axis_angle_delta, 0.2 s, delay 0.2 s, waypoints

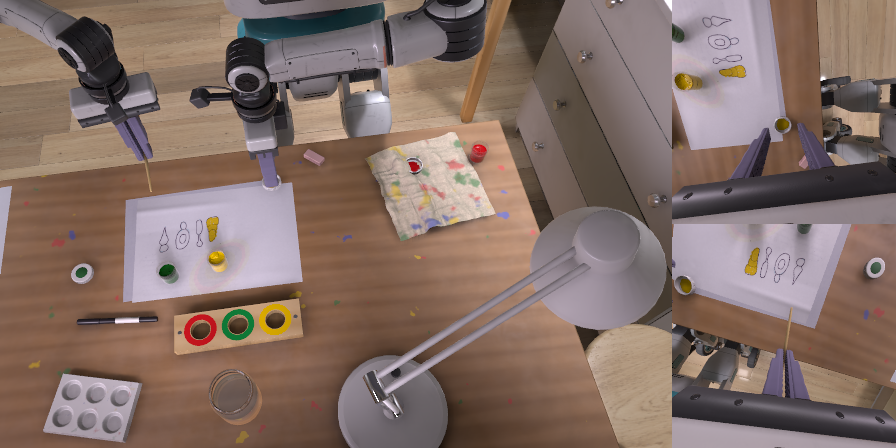R 268 -360 815, 0 0 -100, 13 -99 0, 5. L 337 -132 801, 0 0 -100, -100 0 0, 51. Base. Camera 924 -100 1629, -47 7 -88, 17 98 -1

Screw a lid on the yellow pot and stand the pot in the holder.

right position: 0.1 0.0 0.0; rotation: 0.00 0.00 -1.00 50.5; gripper: 0.0
left position: 0.1 0.0 -0.1
base: -0.1 0.0 0.0
